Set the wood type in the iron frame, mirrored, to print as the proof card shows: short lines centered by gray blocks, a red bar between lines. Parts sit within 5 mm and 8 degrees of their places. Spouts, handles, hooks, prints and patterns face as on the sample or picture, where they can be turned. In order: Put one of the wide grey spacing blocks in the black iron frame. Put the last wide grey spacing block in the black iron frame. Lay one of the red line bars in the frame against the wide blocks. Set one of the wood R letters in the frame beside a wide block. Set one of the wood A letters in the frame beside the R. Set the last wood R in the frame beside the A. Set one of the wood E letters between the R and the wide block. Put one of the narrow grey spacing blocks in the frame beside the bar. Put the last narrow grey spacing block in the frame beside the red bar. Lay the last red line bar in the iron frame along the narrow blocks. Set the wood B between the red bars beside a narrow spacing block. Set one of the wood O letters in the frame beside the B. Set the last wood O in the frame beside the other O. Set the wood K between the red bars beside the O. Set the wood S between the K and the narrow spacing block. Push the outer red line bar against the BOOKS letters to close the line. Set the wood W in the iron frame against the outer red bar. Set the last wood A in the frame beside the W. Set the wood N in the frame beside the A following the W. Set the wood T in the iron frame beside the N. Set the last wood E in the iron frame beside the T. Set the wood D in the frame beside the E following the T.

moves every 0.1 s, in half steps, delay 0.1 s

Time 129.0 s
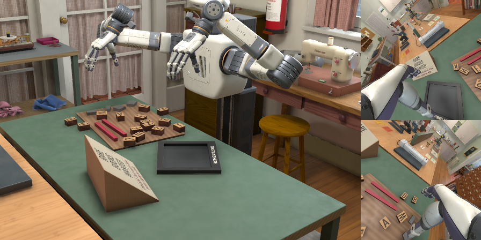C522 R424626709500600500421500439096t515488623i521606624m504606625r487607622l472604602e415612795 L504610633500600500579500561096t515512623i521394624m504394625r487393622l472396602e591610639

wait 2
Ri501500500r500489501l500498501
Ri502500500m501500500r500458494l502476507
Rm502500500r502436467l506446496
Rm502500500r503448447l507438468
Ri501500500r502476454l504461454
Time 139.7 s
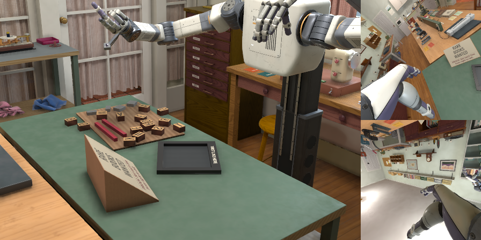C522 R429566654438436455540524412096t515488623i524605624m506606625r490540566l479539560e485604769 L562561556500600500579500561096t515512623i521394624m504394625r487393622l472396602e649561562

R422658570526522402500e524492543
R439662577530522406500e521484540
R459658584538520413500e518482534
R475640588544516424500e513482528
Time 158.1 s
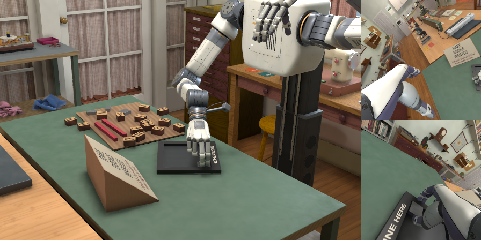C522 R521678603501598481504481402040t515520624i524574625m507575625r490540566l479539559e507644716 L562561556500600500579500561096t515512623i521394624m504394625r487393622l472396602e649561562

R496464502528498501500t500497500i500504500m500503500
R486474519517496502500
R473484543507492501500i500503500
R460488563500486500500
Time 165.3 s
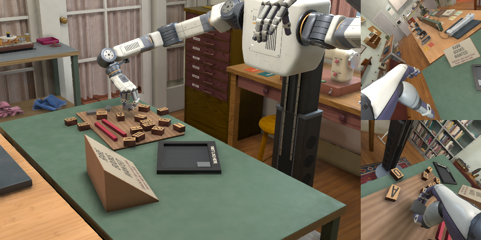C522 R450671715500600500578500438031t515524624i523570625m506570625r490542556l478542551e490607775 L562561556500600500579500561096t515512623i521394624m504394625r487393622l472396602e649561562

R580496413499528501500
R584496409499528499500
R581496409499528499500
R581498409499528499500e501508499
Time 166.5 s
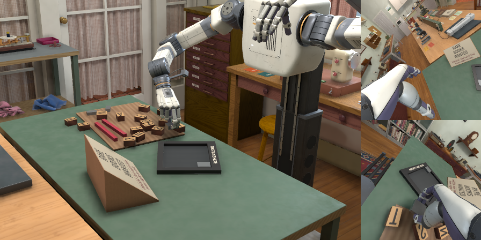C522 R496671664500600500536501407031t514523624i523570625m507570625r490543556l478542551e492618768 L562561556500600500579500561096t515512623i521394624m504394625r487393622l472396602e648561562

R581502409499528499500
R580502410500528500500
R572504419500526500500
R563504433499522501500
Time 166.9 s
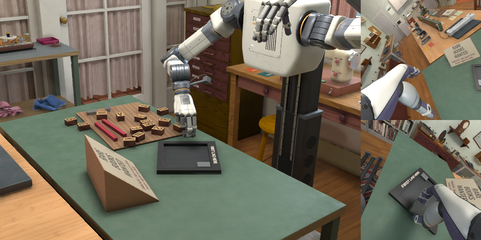C522 R512671647500600501518501402031t514523624i523570625m507570625r490543556l478542551e494631753 L562561556500600500579500561096t515512623i521394624m504394625r487393622l472396602e648561562

R549506448499516501500
R532508464500512500500
R519514479t501509499m499495499
R508526491
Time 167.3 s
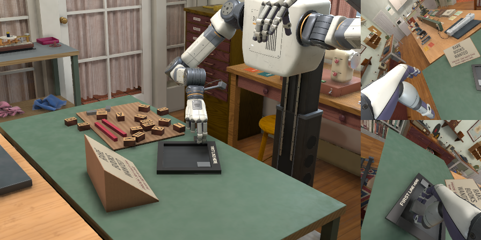C522 R520672637500600500507500400031t514523624i523570625m507570625r490543556l478542551e500639740 L562561556500600500579500561096t515512623i521394624m504394625r487393622l472396602e648561562

R501534499
R499534501
R499528501
R500520500
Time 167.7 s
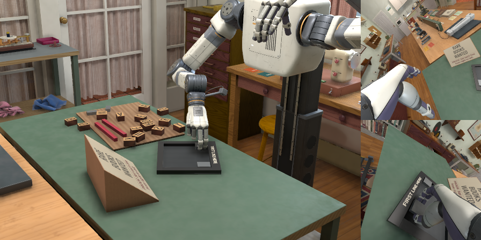C522 R521679637500600501507501400031t514523625i523570625m506570625r490543556l478542551e502641740 L562561556500600500579500561096t515512623i521394624m504394625r487393622l472396602e648561562

R500512500t501504499i500498500m500497499
Rt500500499i500499500m500499500
R500502500t500498500i500502500m500502500
Rt500496500i500505500m500505500
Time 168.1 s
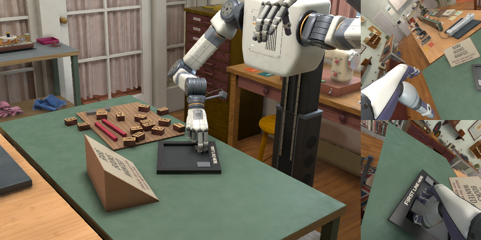C522 R521681636500600500507500400033t515522624i523570625m506570625r490543556l478542551e503642741 L562561556500600500579500561096t515512623i521394624m504394625r487393622l472396602e648561562

hold
Rt500497500i500501500r500500501l500500501
Rt500499500i500499500r500498504l500499504
Ri500499500r500499503l500499503
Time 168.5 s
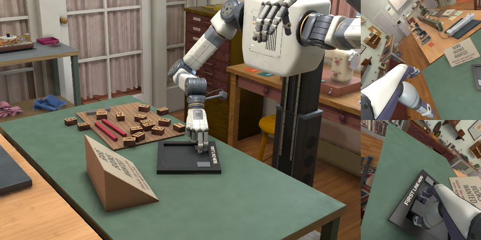C522 R521681636500600500507500400041t515519625i523574625m506574625r490543556l478542551e503642741 L562561556500600500579500561096t515512623i521394624m504394625r487393622l472396602e649561562

R501498499506502500500i500501500r500498506l501498505
R500494497517502502500l500500503
R500490494528500501500r500500504l500500503
R498490496534498504500r500500502l500500502
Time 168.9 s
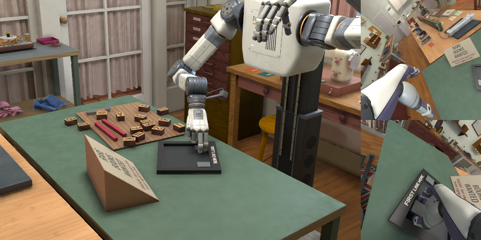C522 R521680637499599510506510401041t515519625i523574625m506575625r490541563l478540557e501642735 L562561556500600500579500561096t515512623i521394624m504394625r487393622l472396602e648561562

R500492506527500503500r500500502
R500494521514500502500r500500502
R499498531r500500502l501500501
R500500530
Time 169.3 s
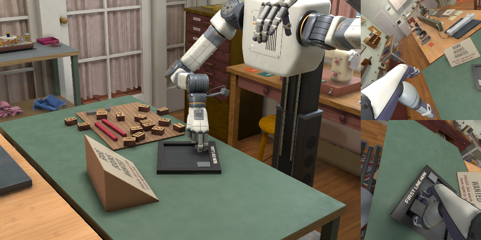C522 R521679639498597522506523403041t515519625i523575625m506575625r490541565l478540558e500640730 L562561556500600500579500561096t515512623i521394624m504394625r487393622l472396602e648561562

R500500518
Rl500499501
R500500497
R500500494i501499500
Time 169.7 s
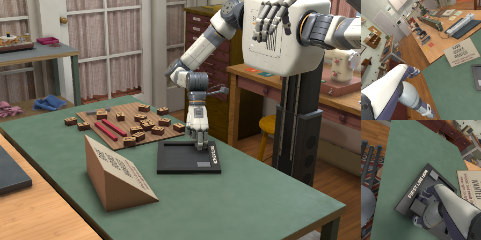C522 R521679642498597522506522403042t515519625i523575625m506575626r490541566l479539559e500640734 L562561556500600500579500561096t515512623i521394624m504394625r487393622l472396602e648561562

hold
R500500497
hold
hold
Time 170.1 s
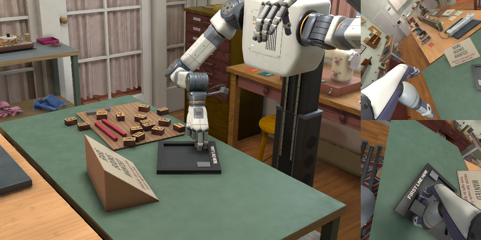C522 R521679641498597522506522403041t515519625i524575625m506575625r490541566l478539559e500640733 L562561556500600500579500561096t515512623i521394624m504394625r487393622l472396602e648561562

Ri499500500
hold
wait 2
R500490503490500499500
R500480503480500498500
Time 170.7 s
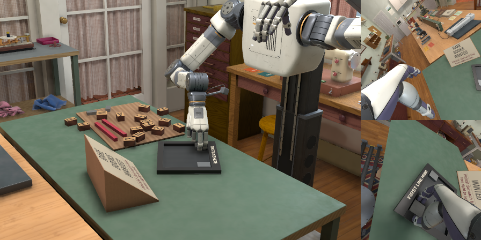C522 R521679641498598522506522403041t515519625i523575625m506575625r490541566l478539559e500640733 L562561556500600500579500561096t515512623i521394624m504394625r487393622l472396602e648561562

R499470507470500497500
R496464507467502498500t500505500i500495500m500495500
R484466512477506498500
R467474516490512499500t500505500m500495500
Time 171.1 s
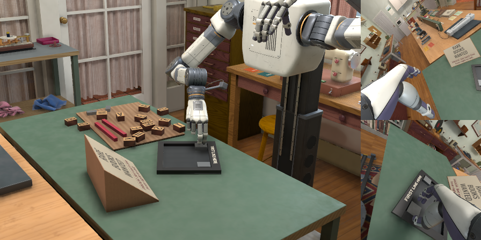C522 R520672642500600502505502400034t515522625i523571625m506571625r490541566l478539559e500639744 L562561556500600500579500561096t515512623i521394624m504394625r487393622l472396602e648561562

R446484524499518499500t500505500i500495500m500495500
R427488534500524500500t500505500m500496500
R408490543500530500500t500502500i500499500m500498500
R398492548500534500500t501507498i500497499m500496498r500500498l501500498
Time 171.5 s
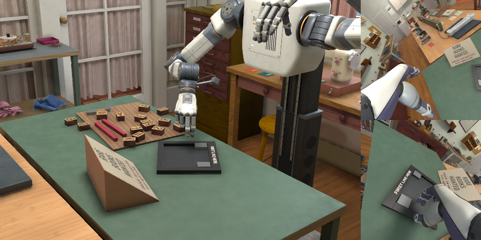C522 R507669648500600501490501401025t515527625i523567625m506567625r490541566l478539559e498635752 L562561556500600500579500561096t515512623i521394624m504394625r487393622l472396602e649561562

R390496552500538500500t500502500i500499500m500498500r500499500l501500500
R390496552500538500500t501506498i500497499m500497499r500500498l500500499
R390498552500538500500t500506499i500497500m500497500r500500497l500500497
R391498550500536500500t500498500i500500501m500501500r500500501l500500501
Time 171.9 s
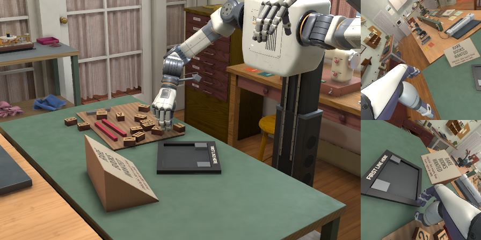C522 R488668657501600501468501405018t516531623i523565625m506564625r490540565l479539559e497630761 L562561556500600500579500561096t515512623i521394624m504394625r487393622l472396602e649561562

R391500550501536501500i500501501r500500502
R390502552501538501500m500503501r500500502l500500502
R390506552499538501500r500500501l500500501
R390508552499538501500t500499501
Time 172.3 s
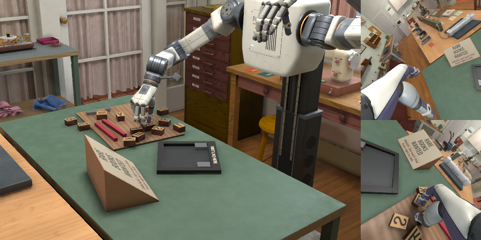C522 R466668667501600501445501416021t515529624i523565626m506565625r490540566l479539559e497625767 L562561556500600500579500561096t515512623i521394624m504394625r487393622l472396602e649561562

R392508551500536500500
R394508550501536501500
R409508542501532501500
R424508534500526503500
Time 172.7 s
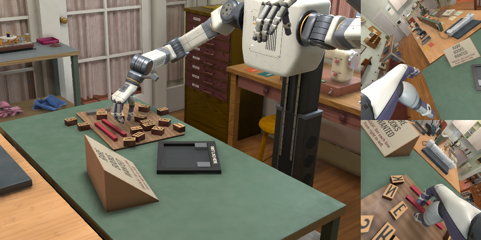C522 R443670678501600500425501434022t515528625i523565626m506566625r490540566l478539560e496623769 L562561556500600500579500561096t515512623i521394624m504394625r487393622l472396602e649561562

R446506524499518501500
R464504516499512501500
R482502508
R495500503501502501500
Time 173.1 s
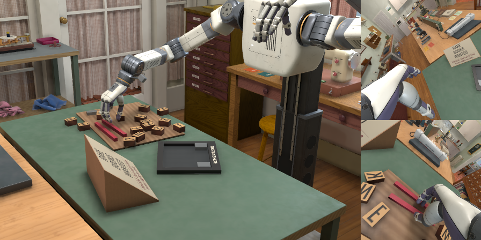C522 R435671681500600500419500441022t515528625i523565626m506566625r490540566l478539560e496623769 L562561556500600500579500561096t515512623i521394624m504394625r487393622l472396602e649561562

hold
hold
hold
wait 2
R500510500
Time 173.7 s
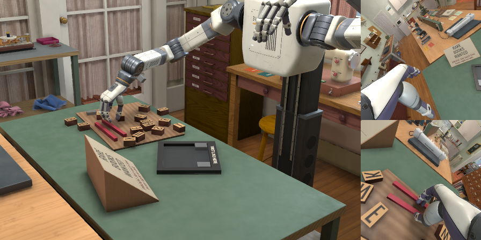C522 R435671682500600500419500442022t515528625i523565626m506566625r490540566l478539560e495623768 L562561556500600500579500561096t515512623i521394624m504394625r487393622l472396602e648561562

R500522497e501502499
R501532499
R500532500
R500530500
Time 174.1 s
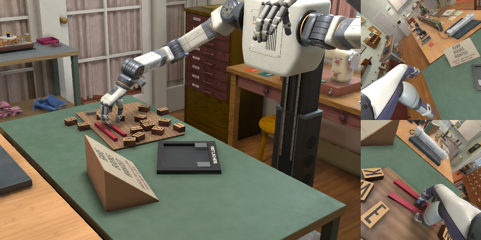C522 R435675681500600500419500442022t515528625i523565626m506566625r490540566l478539560e496624768 L562561556500600500579500561096t515512623i521394624m504394625r487393622l472396602e649561562

R500524500t500506500i500494500m500495500
R500516500
R500508500t500506500i500494500m500495500
R500504500t500506500i500494500m500495500
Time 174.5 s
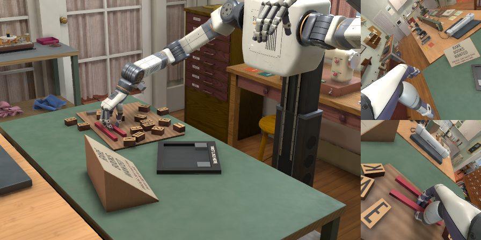C522 R435680681500600500419500442013t515532625i523560626m506561625r490540566l478539560e497625767 L562561556500600500579500561096t515512623i521394624m504394625r487393622l472396602e649561562

Rt500501500i500499500m500495500
Rt500503499i500497499m500499499
R500502500t500508497i499496498m500498498r500500499l501501499
R501490501t501512496i499494498m500497498r500500497l501500497
R501476501m500496498
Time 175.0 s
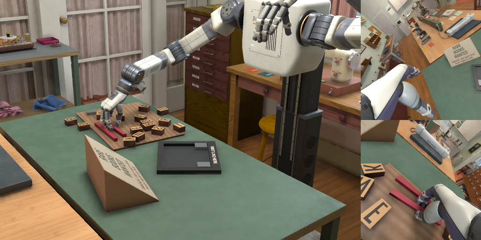C522 R435680681500600500419500442011t515533625i524559626m506560625r490540566l479539559e497625767 L562561556500600500579500561096t515512623i521394624m504394625r487393622l472396602e649561562

R499460501t501510497r500500497l501500497
R499456499r500500497l501500497
R499468499r500500497
hold
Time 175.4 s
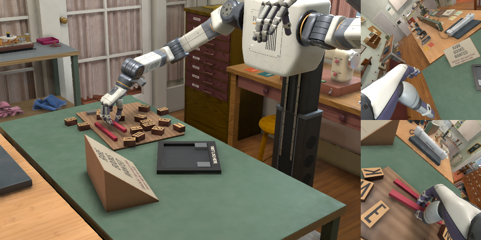C522 R435674681500600500419500442010t515534624i524559626m507560625r490540562l479539556e496623768 L562561556500600500579500561096t515512623i521394624m504394625r487393622l472396602e649561562

Ri499494498r500500497l500500498
hold
hold
R512496492500492500500r500501498l500501499
R523494483500480500500
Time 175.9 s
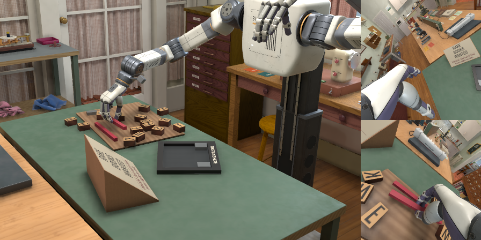C522 R435672681500600500419500442010t515534624i524559626m507560625r491540559l479539553e495623768 L562561556500600500579500561096t515512623i521394624m504394625r487393622l472396602e649561562

R538492472500466500500
R548494465500454500500t502510497r499501499l500501499
R560494454499444499500
R568496448499438499500
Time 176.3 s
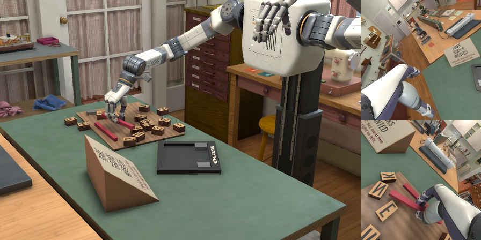C522 R441671677500600500432500427010t515534624i524559626m507560625r490541557l479540552e495622769 L562561556500600500579500561096t515512623i521394624m504394625r487393622l472396602e649561562

R571496445499434499500r500501499l500501499
R573500445500432500500
R572498444500432500500
R573500445500432500500r500502499
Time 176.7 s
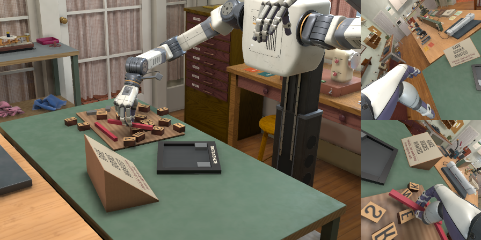C522 R455670666500600500470500405010t515534624i524559626m507560625r490542556l478542551e492621765 L562561556500600500579500561096t515512623i521394624m504394625r487393622l472396602e649561562

R573500445499432499500
R572500446499434499500
R571500445500434500500
R571500445500432500500
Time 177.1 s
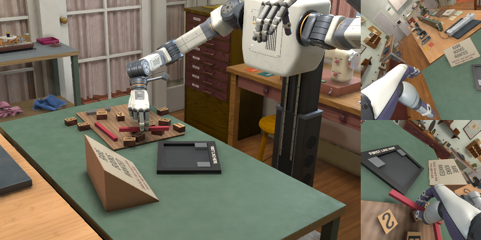C522 R469670655500600500515500401010t515534624i524559626m507560625r490543556l478542551e490624756 L562561556500600500579500561096t515512623i521394624m504394625r487393622l472396602e649561562

R573502445500432500500
R572504446500432500500
R573504445500432500500
R571504445500432500500
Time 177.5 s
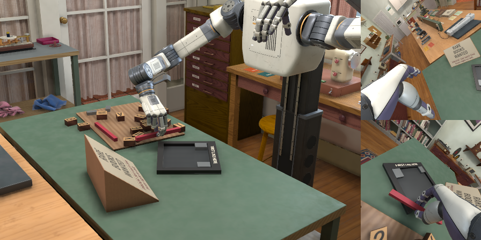C522 R484671645500600500558500418010t515534624i524559626m507560625r490543556l478542551e488626741 L562561556500600500579500561096t515512623i521394624m504394625r487393622l472396602e649561562

R573504445500432500500
R573506445500432500500
R573506445500434500500
R569506447501436499500
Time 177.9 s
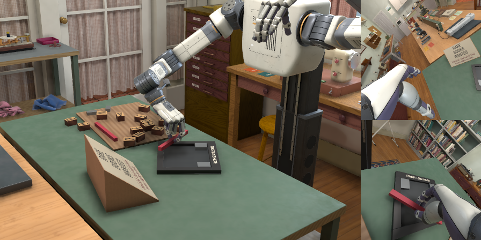C522 R500672633500600500591500458010t515534624i524559626m507560625r490543556l478542551e489627716 L562561556500600500579500561096t515512623i521394624m504394625r487393622l472396602e649561562

R561504453500444500500
R549504463500454500500
R534502477500468500500
R523502483500478500500
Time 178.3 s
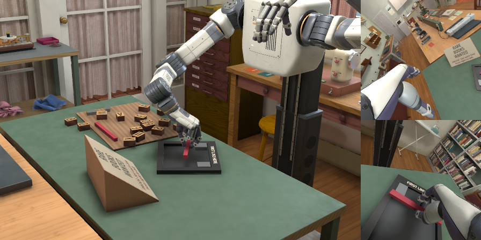C522 R510673624500600500599500490010t515534624i524559626m507560625r490543556l478542551e492625703 L562561556500600500579500561096t515512623i521394624m504394625r487393622l472396602e649561562

hold
R503500497500496500500
hold
hold
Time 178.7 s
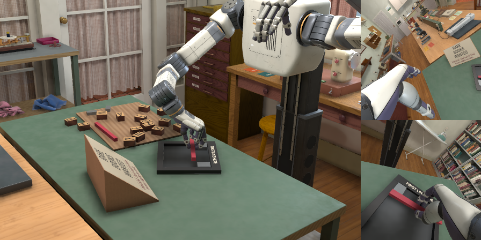C522 R513673622500600500600500500010t515534624i524559626m507560625r490543556l478542551e494624698 L562561556500600500579500561096t515512623i521394624m504394625r487393622l472396602e649561562

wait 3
R504500498
R507504498
R504514498
R501526499
R500530500
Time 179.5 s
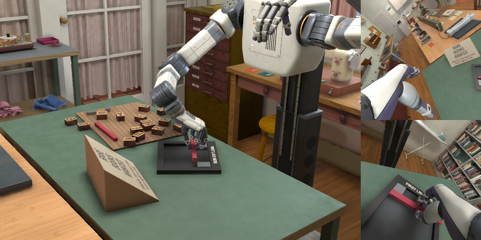C522 R514674622500600500600500500010t515534624i524559626m507560625r490543556l478542551e495625698 L562561556500600500579500561096t515512623i521394624m504394625r487393622l472396602e649561562

R500528500
R500522500
R500518500
R500512500
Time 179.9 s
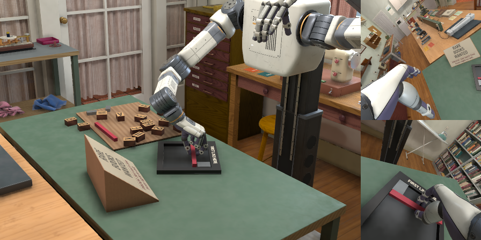C522 R514679622500600500600500500010t515534624i524559626m507560625r490543556l478542551e496626698 L562561556500600500579500561096t515512623i521394624m504394625r487393622l472396602e649561562

R500508500t502507499i499495499m499497499
Rt501502500i500498500m500499500
Rt500499500i500501500m500501500
Rt500497500i500504500m500503500
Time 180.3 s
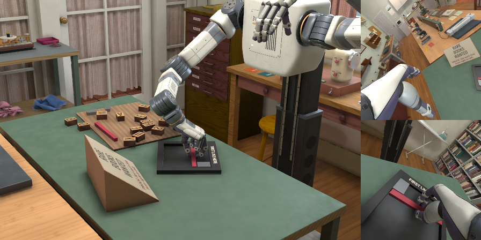C522 R514681622500600500600500500011t515533625i524559626m506560625r490543556l478542551e497627698 L562561556500600500579500561096t515512623i521394624m504394625r487393622l472396602e649561562

Rt500496500i500505500m500505500
Ri500504500m500504500
Ri500503500m500502500r500499502l500499501
Rt500500499i500501499r500498506l501498506
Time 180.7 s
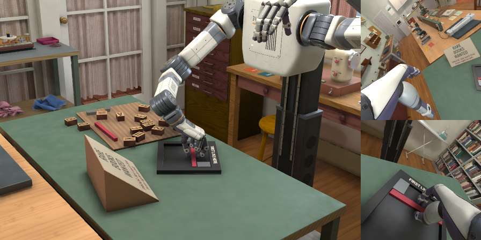C522 R514681622500600500600500500020t515529625i524564626m506565625r490543556l478542551e497627698 L562561556500600500579500561096t515512623i521394624m504394625r487393622l472396602e649561562

Rr500498504l500499504
Rr500497504l500499503
Rr500498504l501498503
Rl501498503
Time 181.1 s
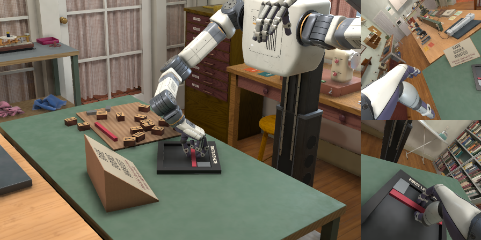C522 R514681622500600500600500500020t515530624i524564625m506565625r490541560l478540555e497627698 L562561556500600500579500561096t515512623i521394624m504394625r487393622l472396602e649561562

hold
Rr500500502l500500501
Rl500501501
hold
Rr500501501l500501501
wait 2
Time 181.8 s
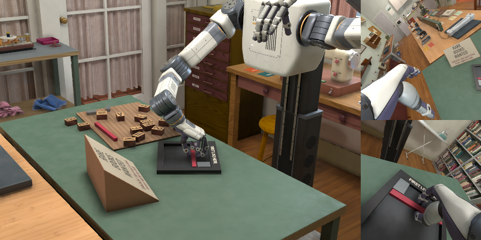C522 R514681622500600500600500500020t515530624i524564625m506565625r490540566l478539559e497627698 L562561556500600500579500561096t515512623i521394624m504394625r487393622l472396602e649561562

R500490500
R500476500
R500464500e486484504
R500460503t500493500i500506500m500506500
R496468507500510500500t500484500i500516500m500516500
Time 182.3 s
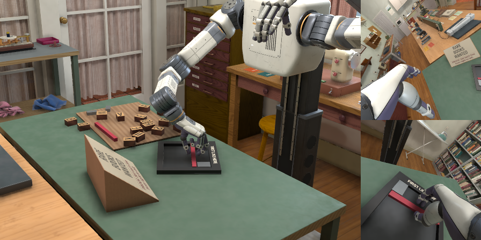C522 R514677622500600500600500500020t515530624i524564625m506565625r490540566l478539559e496626698 L562561556500600500579500561096t515512623i521394624m504394625r487393622l472396602e649561562

R495478514500520500500
R491488525500534500500
R486490533500544500500t500496500i500503500m500503500
R482492541500556500500
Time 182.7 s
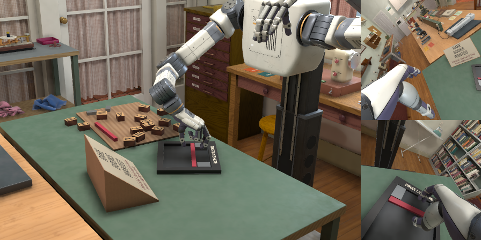C522 R513672624500600500599500488050t515515624i524580625m506580625r490540566l478539559e493626704 L562561556500600500579500561096t515512623i521394624m504394625r487393622l472396602e649561562

R480492546500564500500
R482494551500568500500
R482494551500568500500
R481494548500568500500
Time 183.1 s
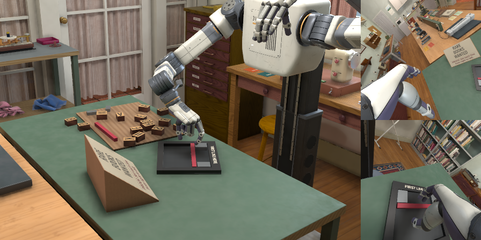C522 R509671633499600500586501449052t515513624i524580625m506580625r490540566l478539559e490629723 L562561556500600500579500561096t515512623i521394624m504394625r487393622l472396602e649561562

R480496549499568499500
R480498549499568499500
R482498551500568500500
R483496549500570500500
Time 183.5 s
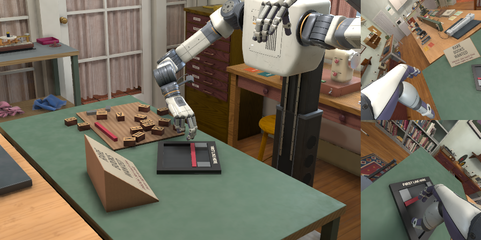C522 R505670643500600500555500416052t515513624i524580625m506580625r490540566l478539559e492631742 L562561556500600500579500561096t515512623i521394624m504394625r487393622l472396602e649561562

R483498549500568500500
R480498549501568499500
R481498548501568499500
R480498549500570500500
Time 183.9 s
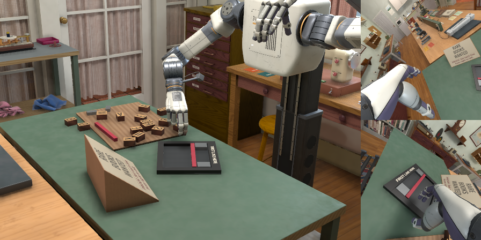C522 R502669653500600500511500401052t515513624i524580625m506580625r490540566l478539559e496631758 L562561556500600500579500561096t515512623i521394624m504394625r487393622l472396602e649561562

R481500548500570500500
R481500548500568500500
R481502548501568501500
R480502549501568501500
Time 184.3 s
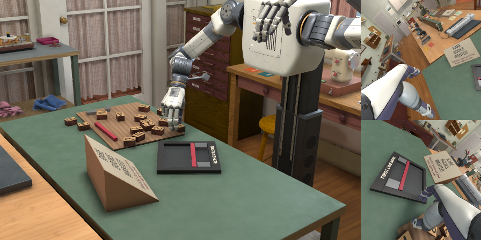C522 R498669662500600500465500406052t515513624i524580625m506580625r490540566l478539559e503632767 L562561556500600500579500561096t515512623i521394624m504394625r487393622l472396602e649561562

R480504549500570500500
R480504549500570500500
R480506549501570499500
R481506548503568500500
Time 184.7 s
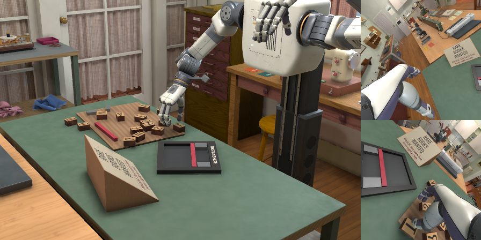C522 R494669673500600499422500437052t515513624i524580625m506580625r490540566l478539559e513638771 L562561556500600500579500561096t515512623i521394624m504394625r487393622l472396602e649561562

R481506548503568500500e532528488
R481506548501568501500
R481506548500568500500
R483506549501568499500
